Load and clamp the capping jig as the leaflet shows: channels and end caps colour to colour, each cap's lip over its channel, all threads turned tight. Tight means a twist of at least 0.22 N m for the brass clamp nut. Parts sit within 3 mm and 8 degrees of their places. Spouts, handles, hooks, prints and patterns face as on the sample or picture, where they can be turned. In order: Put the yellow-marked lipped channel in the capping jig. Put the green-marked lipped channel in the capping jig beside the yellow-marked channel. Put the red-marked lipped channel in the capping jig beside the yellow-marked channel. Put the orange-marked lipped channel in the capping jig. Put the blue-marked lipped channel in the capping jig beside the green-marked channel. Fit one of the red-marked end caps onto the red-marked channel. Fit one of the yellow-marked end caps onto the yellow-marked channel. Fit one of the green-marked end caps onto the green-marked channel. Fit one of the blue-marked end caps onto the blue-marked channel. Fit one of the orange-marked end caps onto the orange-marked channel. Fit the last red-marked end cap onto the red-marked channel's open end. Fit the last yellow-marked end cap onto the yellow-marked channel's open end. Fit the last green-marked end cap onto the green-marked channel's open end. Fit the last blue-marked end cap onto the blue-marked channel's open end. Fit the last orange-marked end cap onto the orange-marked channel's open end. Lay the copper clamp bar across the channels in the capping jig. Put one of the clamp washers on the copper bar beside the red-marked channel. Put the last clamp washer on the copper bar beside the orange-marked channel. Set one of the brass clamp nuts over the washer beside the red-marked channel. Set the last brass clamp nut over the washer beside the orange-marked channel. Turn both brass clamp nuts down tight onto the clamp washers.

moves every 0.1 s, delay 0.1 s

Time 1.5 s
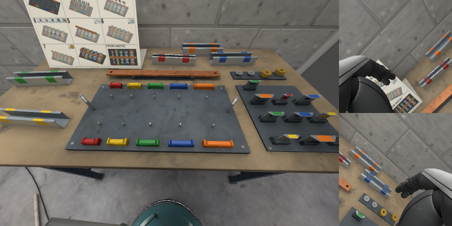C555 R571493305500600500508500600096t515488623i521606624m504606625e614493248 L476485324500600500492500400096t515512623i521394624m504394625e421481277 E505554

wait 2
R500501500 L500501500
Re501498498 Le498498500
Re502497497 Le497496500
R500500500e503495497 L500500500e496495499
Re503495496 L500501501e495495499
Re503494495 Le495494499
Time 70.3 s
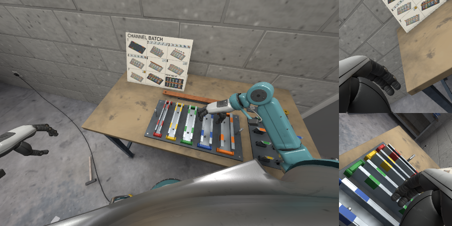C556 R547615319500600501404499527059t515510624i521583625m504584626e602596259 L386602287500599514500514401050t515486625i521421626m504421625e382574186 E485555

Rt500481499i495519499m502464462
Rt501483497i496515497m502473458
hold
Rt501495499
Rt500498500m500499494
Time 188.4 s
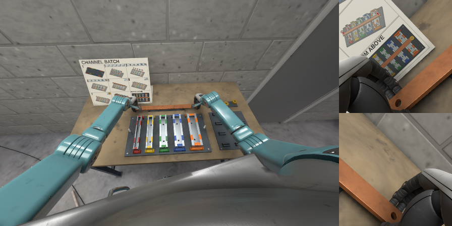C556 R546655373500600505495495600027t515526624i521567625m504568625e578601280 L441655368500600505506505400026t515475624i521434626m504433625e432586272 E485555

Ri500483495
hold
R500493500 L500493500
R500480500 L500480500
R500468496 L500468496
R501463486 L501462486500500500500
R502469472 L502467472
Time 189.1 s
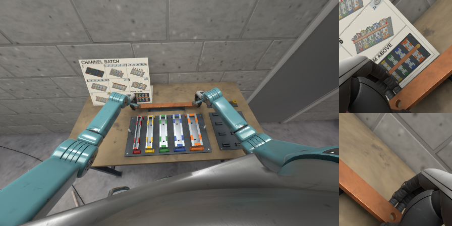C556 R546646372500600505495495600027t515526624i521567625m504567625e580600280 L441646366500600505506505400026t515475624i521434626m504433625e429588269 E485555

R502476460 L502475459e476523465
R502483451 L502483450e473522460
R503486447 L503487447e476518459
R503489449 L504489448e481515461
R503492452 L503491451e485512463
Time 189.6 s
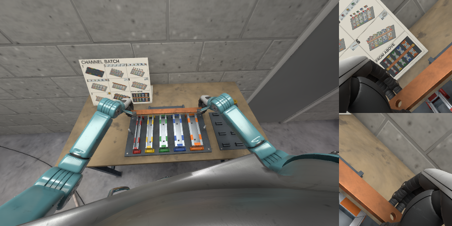C556 R548636349500600506495494600027t515526624i521567625m505567625e590602265 L442636343499600505506505400026t515475624i521434626m504433625e418599251 E485555

R503494455 L503494455e488509465
R502497459 L502497459e490507468
R502501466 L502501467e493505473
R501506476 L501505477e495504480
R501506487 L501505487e498502488
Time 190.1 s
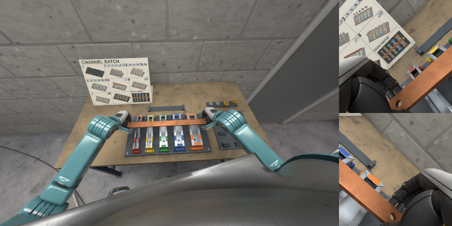C556 R549635329500600506495494600027t515526624i521567625m505567625e596601247 L443635323500600505506505400026t515475624i521434626m504433625e411603234 E485555

R500503494 L500503494e499501495
Le499499499
hold
hold
R500501500 L500502500
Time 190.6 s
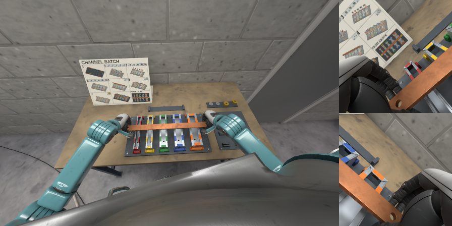C556 R549637326500600505495495600027t515526624i521567625m505567625e597600243 L443637320500600505506505400026t515475624i521434626m504433625e411604230 E485555

R500503499 L500505500
R500505499 L500506499
R500505499 L500505499
Rt503526492
L500500500
